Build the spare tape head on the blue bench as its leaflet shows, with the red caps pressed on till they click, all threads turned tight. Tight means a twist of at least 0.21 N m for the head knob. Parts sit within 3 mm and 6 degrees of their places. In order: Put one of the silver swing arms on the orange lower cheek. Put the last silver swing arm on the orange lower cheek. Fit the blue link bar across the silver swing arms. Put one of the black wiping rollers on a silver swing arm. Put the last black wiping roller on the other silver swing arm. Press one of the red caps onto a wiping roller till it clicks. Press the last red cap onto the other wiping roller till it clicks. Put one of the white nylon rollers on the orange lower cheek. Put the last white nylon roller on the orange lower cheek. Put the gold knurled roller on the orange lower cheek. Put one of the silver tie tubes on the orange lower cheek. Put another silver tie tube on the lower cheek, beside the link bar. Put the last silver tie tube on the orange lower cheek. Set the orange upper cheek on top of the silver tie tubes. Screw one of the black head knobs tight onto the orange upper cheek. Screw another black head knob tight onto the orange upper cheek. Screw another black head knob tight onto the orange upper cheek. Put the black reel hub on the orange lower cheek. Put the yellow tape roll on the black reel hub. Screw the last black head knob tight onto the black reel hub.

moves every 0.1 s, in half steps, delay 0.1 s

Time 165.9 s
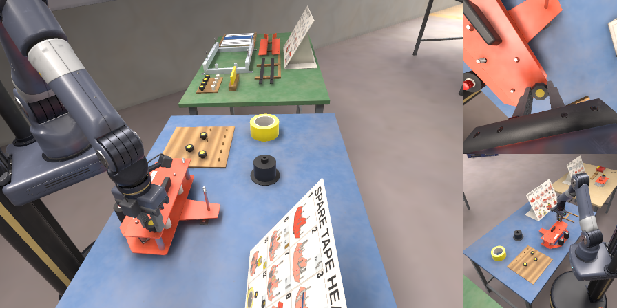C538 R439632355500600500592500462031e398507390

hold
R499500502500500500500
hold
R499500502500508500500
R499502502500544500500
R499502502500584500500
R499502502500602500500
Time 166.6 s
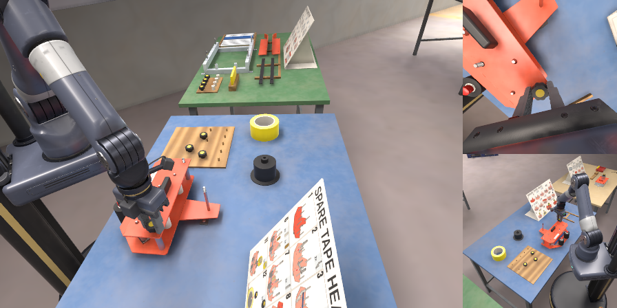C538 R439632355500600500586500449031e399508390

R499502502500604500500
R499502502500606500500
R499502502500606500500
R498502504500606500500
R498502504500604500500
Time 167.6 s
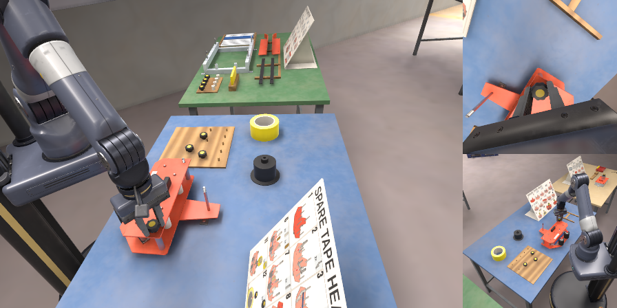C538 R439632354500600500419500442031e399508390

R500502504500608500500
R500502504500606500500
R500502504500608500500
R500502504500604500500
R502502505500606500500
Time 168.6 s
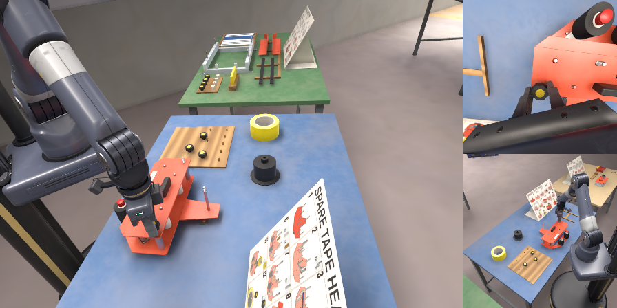C538 R438633354500600500482500598031e399508390

R503502504500598500500
R503502504500562500500
R501502503500522500500
hold
hold
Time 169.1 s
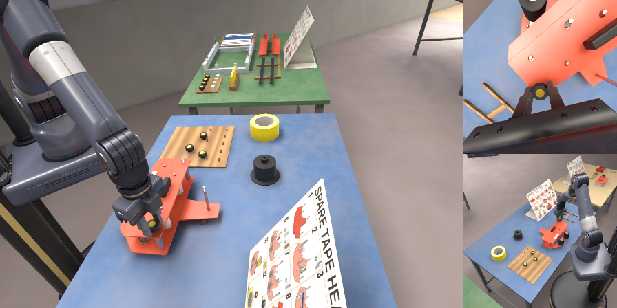C538 R438633354500600501547500588031e399508390

R499500502
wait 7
R499498502500500500510
R499500502500500500508
hold
R500498500
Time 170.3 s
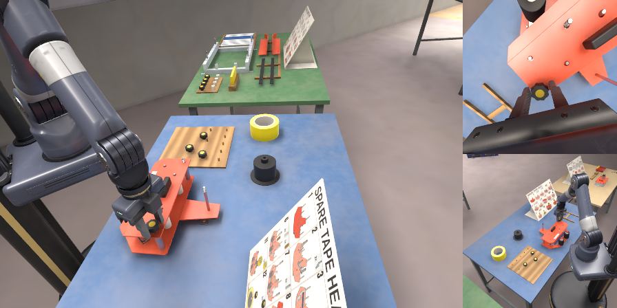C538 R438633355500600501548500588039e399508390

hold
R500500500500470500500
R501500503500426500500
R501500503500398500500
R501500503500392500500
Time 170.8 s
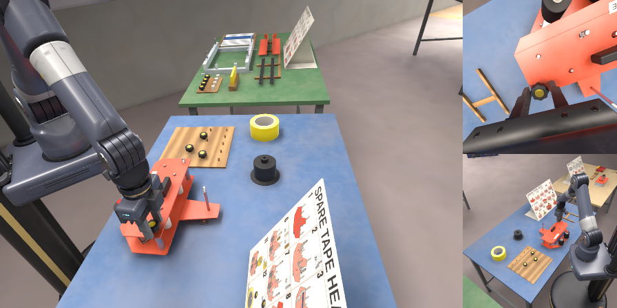C538 R439633355499600501512500599039e399508390

R500500500501392498500
R500498500501390498500
R499498502500392500500
R499498502500390500500
R499498502500388500500
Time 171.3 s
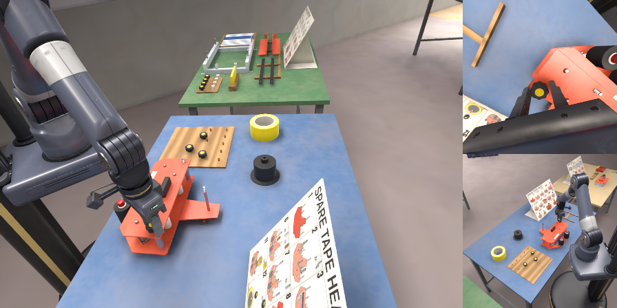C538 R439633355500600501421499562039e399508390

R500500500500388500500
R500500500500392500500
R499500502500390500500
R499498502500390500500
R499498502500392500500
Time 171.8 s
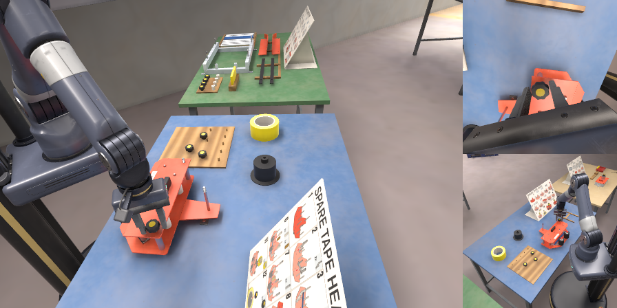C538 R439633355500600500408500462039e399508390

R500498500500392500500
R500500500500392500500
R499500502500390500500
R499500502500390500500
R499498502500390500500
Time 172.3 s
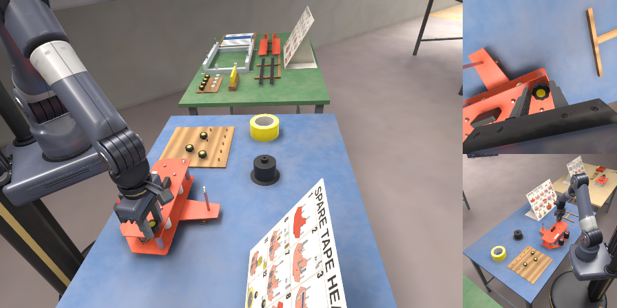C538 R439633355500600500487500401039e399508390

R500498500500392500500
R500500500500390500500
R497500501500392500500
R497498501500390500500
R499498502500390500500
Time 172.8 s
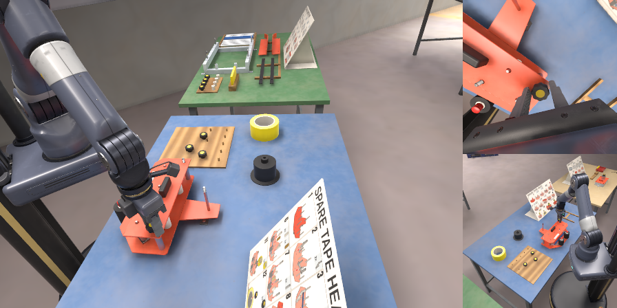C538 R439633355500600500578500438039e399508390

R500500500500390500500
R500500500500390500500
R499498502500418500500
R499498502500464500500
hold
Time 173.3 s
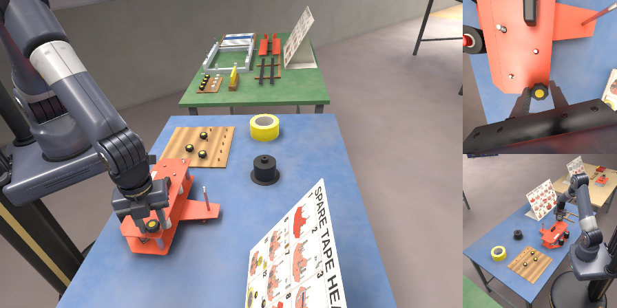C538 R439633355500600501598500522039e399508390

R499500502500500500461
hold
hold
hold
hold
R502500501500530500500
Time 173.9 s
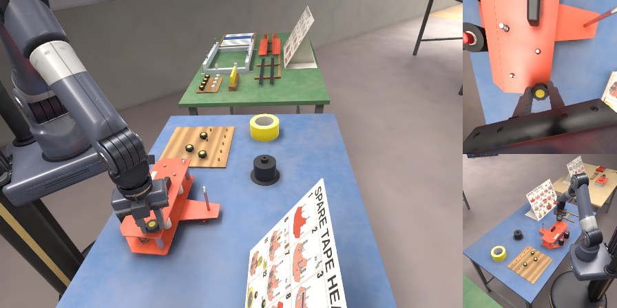C538 R438633355499600501597500522031e399508390

R502500501500574500500
R502500501498602499500
R500500500498610499500
R500500500500612500500
R499500502500610500500
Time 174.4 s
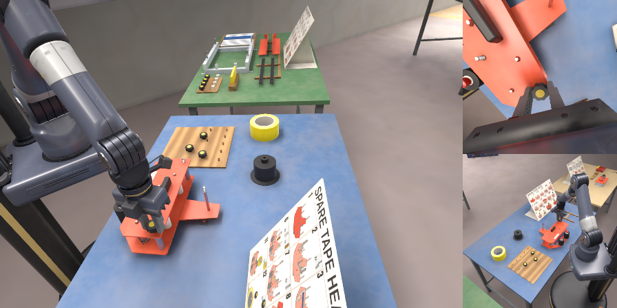C538 R439633355500600500590500456031e399508390

R499500502498608499500
R499500502500610500500
R499500502500610500500
R498500504500608500500
R498500504500610500500
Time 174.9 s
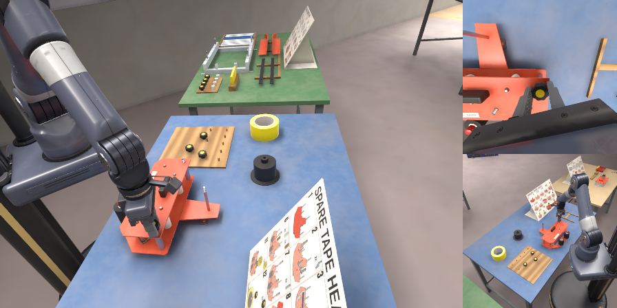C538 R439633354500600501508501400031e399508389

R498500504500612500500
R498500504500610500500
R498500504500610500500
R500500504500610500500
R500500504500610500500
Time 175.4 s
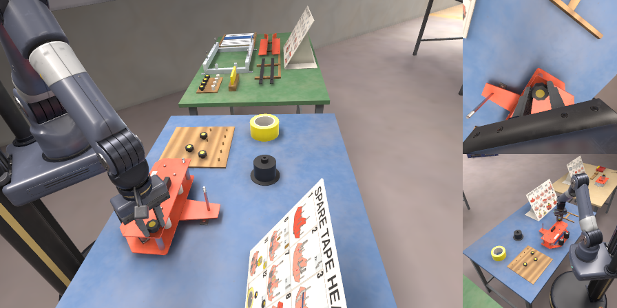C538 R439633354500600500418501443031e399508389

R499500506500608500500
R500500504500610500500
R502500505502610501500
R502500505502610501500
R502500505502610501500
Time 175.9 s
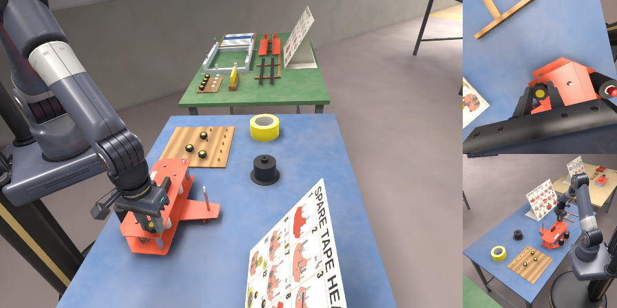C538 R438633354500600500410500543031e399508389

R502500505500612500500
R502500505500610500500
R503500504502610501500
R503500504500608500500
R503500504500608500500
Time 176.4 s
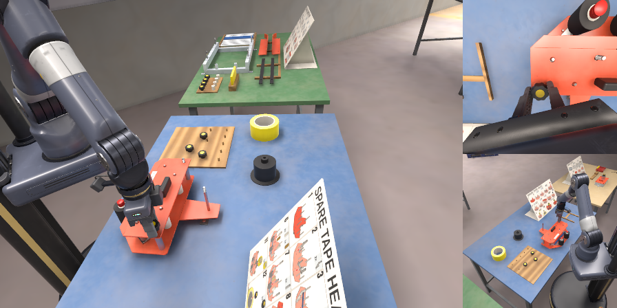C538 R438633354500600500492500600031e399508390

R503500504501580498500
R503500504501536498500
hold
hold
R499500502500500500500
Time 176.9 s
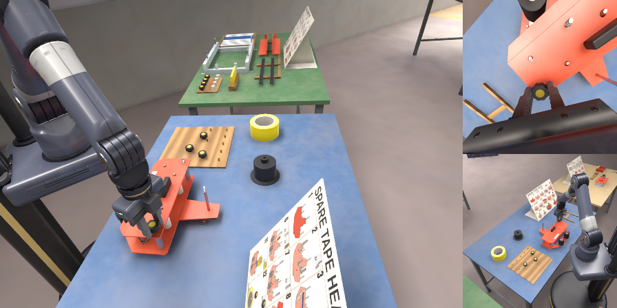C538 R438633354499600500547500588031e399508390

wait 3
R499500502500500500510
R499500502500500500508
hold
R500498500
R500498500500494500500
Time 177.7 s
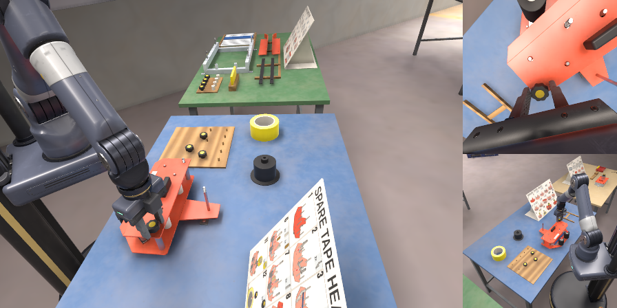C538 R438633355499600500548500588039e399508390

R502498501501458498500
R504500502501416498500
R502500501500396500500
R499498502500390500500
R499498502500388500500
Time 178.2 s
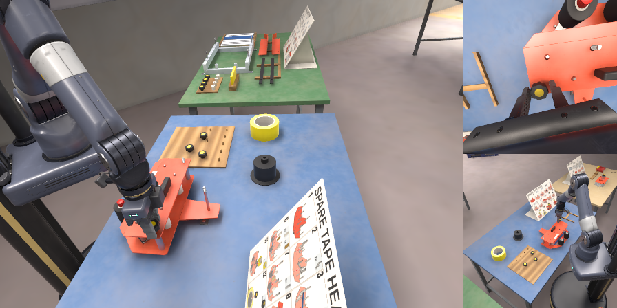C538 R439633355500600501486499599039e399508389

R499498502500390500500
R499500502500390500500
R499500502500392500500
R500500500500390500500
R500498500500390500500
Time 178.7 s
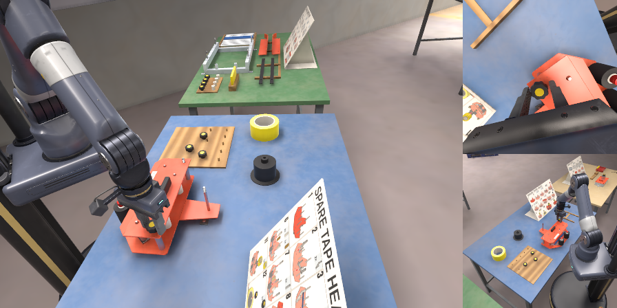C538 R439633355500600500407500538039e399508390

R500498500500390500500
R499500502500392500500
R499500502500390500500
R499498502500388500500
R500498500500390500500
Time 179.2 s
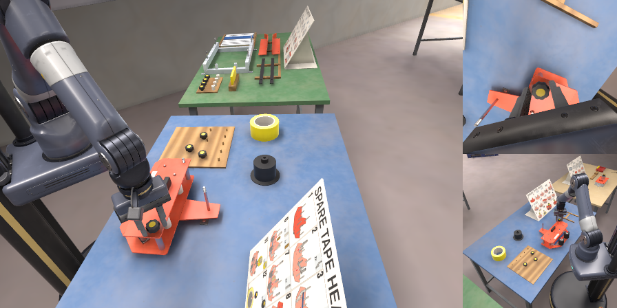C538 R439633355500600500421500439039e399508390

R499500502500390500500
R499500502500390500500
R499498502500390500500
R500498500500390500500
R500500500500392500500
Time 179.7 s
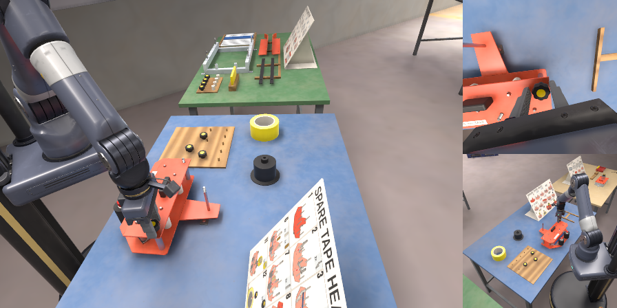C538 R439633355500600500514500401039e399508390

R497500501500392500500
R497498501500390500500
R500498500500390500500
R500500500500390500500
R499500502500390500500
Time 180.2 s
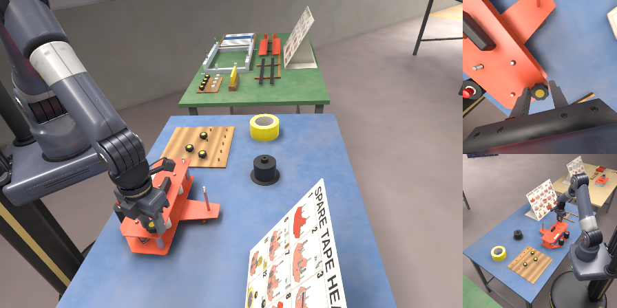C538 R439633355500600501593500462039e399508389

R499498502500396500500
R499498502500434500500
R499500502500476500500
hold
R499498502498500499461
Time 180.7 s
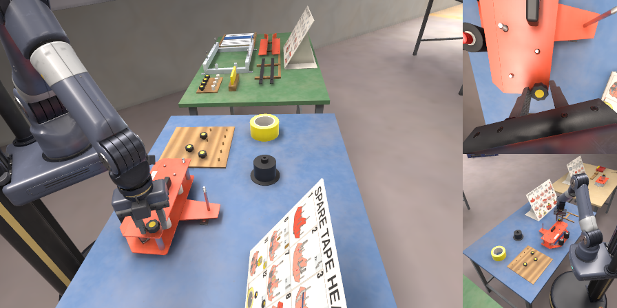C538 R439633355500600501597500523039e399508389

R500498500
R500498500500500500500
R502500501
R502500501500506500500
R502500501500542500500
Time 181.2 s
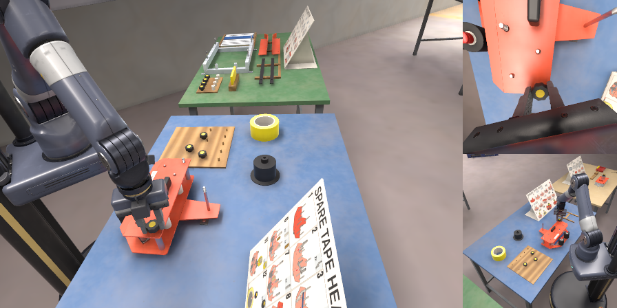C538 R438633355500600500598500522030e399508390

R502500501500584500500
R502500501500606500500
R500500500500610500500
R500500500500610500500
R499500502500610500500
